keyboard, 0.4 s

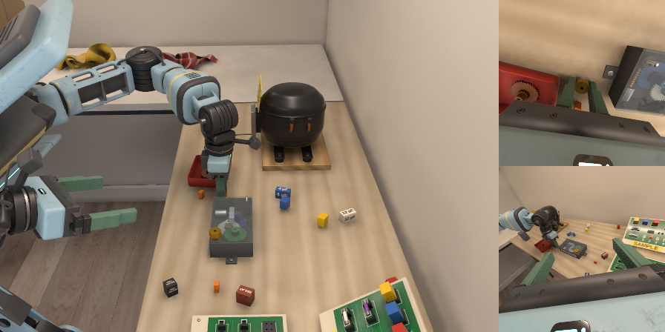R -224 463 654, 76 29 58, 62 -3 -79, 110. L -78 726 1046, 0 100 0, -6 0 -100, 24. Base. Camera 742, -1 53 85, 100 1 0

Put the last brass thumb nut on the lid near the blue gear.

L> r7 x5
